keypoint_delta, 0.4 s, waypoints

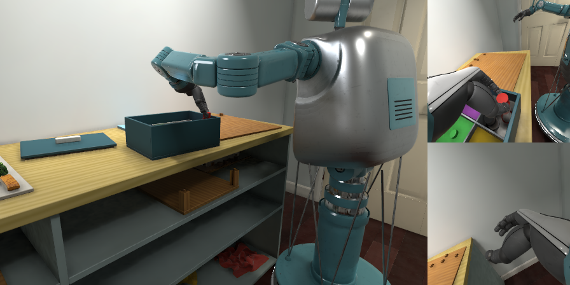R 460 56 1544, -88 44 -20, -22 0 98, 48, tips 15 15 124, 24 79 125, 6 78 125. L -23 151 930, 49 87 -3, -8 2 -100, 12, tips 15 -27 124, 15 -64 125, 7 -45 62. Base. Camera 1068, 1 27 96, 100 -2 0

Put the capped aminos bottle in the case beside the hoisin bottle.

R500500500499500504501500496t500499500m500500500 L500543500501500512499500487t501488496i502512496m500501501 B500500500
